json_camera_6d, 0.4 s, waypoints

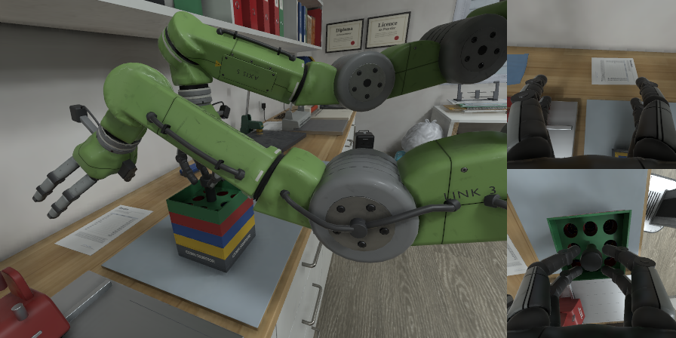R -96 16 514, 7 93 37, 85 14 -50, 31, tips 18 -23 147, 18 24 146, -18 23 147, -18 -23 146. L -316 31 470, -65 52 55, 40 -37 84, 126, tips 18 74 147, 18 -74 147, -18 -74 147, -18 74 147. Base. Camera 389, -7 -93 -37
{"right": {"position": [-0.096, 0.016, 0.514], "rotation": [0.517, -0.355, 0.779, 0.853, 0.135, -0.504], "gripper": 0.031, "thumb": [0.018, -0.023, 0.147], "index": [0.018, 0.024, 0.146], "middle": [-0.018, 0.023, 0.147], "ring": [-0.018, -0.023, 0.146]}, "left": {"position": [-0.316, 0.031, 0.470], "rotation": [-0.639, -0.768, -0.032, 0.404, -0.372, 0.836], "gripper": 0.126, "thumb": [0.018, 0.074, 0.147], "index": [0.018, -0.074, 0.147], "middle": [-0.018, -0.074, 0.147], "ring": [-0.018, 0.074, 0.147]}, "base": [0.000, 0.000, 0.000]}

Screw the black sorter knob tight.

{"right": {"position": [-0.096, 0.017, 0.514], "rotation": [-0.302, -0.334, 0.893, 0.950, -0.179, 0.254], "gripper": 0.031, "thumb": [0.018, -0.024, 0.146], "index": [0.018, 0.023, 0.146], "middle": [-0.018, 0.023, 0.147], "ring": [-0.018, -0.023, 0.146]}, "left": {"position": [-0.316, 0.031, 0.470], "rotation": [-0.639, -0.769, -0.032, 0.405, -0.371, 0.836], "gripper": 0.126, "thumb": [0.018, 0.074, 0.147], "index": [0.018, -0.074, 0.147], "middle": [-0.018, -0.074, 0.147], "ring": [-0.018, 0.074, 0.147]}, "base": [0.000, 0.000, 0.000]}
